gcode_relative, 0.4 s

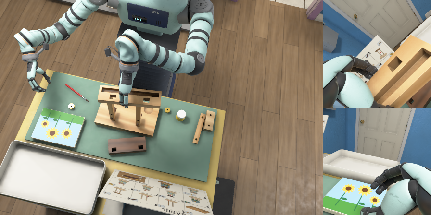R 514 -352 182, 19 59 -79, 98 -15 13, 33, tips 13 16 104, 20 62 105, 6 62 105. L 563 21 374, 0 4 -100, -99 -15 0, 54, tips 12 -6 105, 20 -73 106, 6 -74 105. Base. Camera 999 161 1312, -41 -1 -91, -21 97 9

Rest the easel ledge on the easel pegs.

T1 G91 G1 X-0.2 Y-0.3 Z0.0 A0.0 B0.0 C0.0 S33.9
T2 G91 G1 X-29.2 Y-26.9 Z-21.8 A-0.2 B0.0 C-7.6 S40.0
